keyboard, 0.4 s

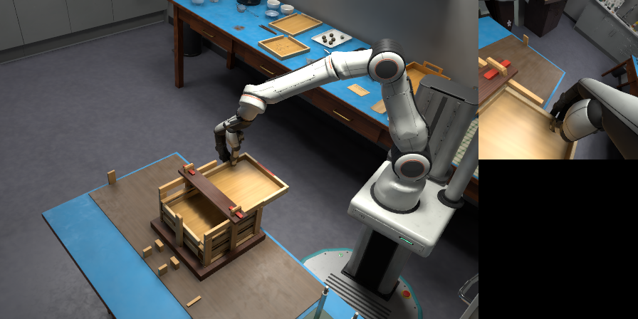R 46 1080 1263, 15 96 -22, -64 27 72, 6, tips 22 52 176, 34 79 178, 9 79 177, -14 58 82, -29 54 77. Base. Camera 1255, 5 65 76, 100 -7 0

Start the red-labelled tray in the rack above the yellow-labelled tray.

> a8 s6 x6
